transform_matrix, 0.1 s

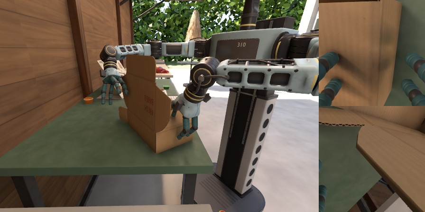R 598 -218 919, 11 59 -80, -37 77 52, 112, tips 18 -66 131, 19 66 131, -19 66 131, -19 -66 131. L 455 57 871, 2 -46 -89, -3 89 -46, 76, tips 19 46 131, 19 -46 131, -19 -46 131, -19 46 131. Base. Camera 760 442 1122, -48 -80 -35, -86 51 1
right matrix: -0.921 -0.375 0.106 0.598 -0.245 0.768 0.592 -0.218 -0.303 0.520 -0.799 0.919; gripper: 0.112; thumb: 0.018 -0.066 0.131; index: 0.019 0.066 0.131; middle: -0.019 0.066 0.131; ring: -0.019 -0.066 0.131
left matrix: -0.999 -0.032 0.021 0.455 -0.039 0.887 -0.461 0.057 -0.004 -0.461 -0.887 0.871; gripper: 0.076; thumb: 0.019 0.046 0.131; index: 0.019 -0.046 0.131; middle: -0.019 -0.046 0.131; ring: -0.019 0.046 0.131
base: 0.000 0.000 0.000

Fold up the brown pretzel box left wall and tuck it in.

right matrix: -0.922 -0.376 0.096 0.596 -0.251 0.766 0.592 -0.218 -0.296 0.522 -0.800 0.919; middle: -0.019 0.065 0.132; ring: -0.019 -0.066 0.132
left matrix: -0.999 -0.033 0.021 0.455 -0.039 0.888 -0.459 0.057 -0.004 -0.459 -0.888 0.870; gripper: 0.075; index: 0.019 -0.045 0.131; middle: -0.019 -0.046 0.132
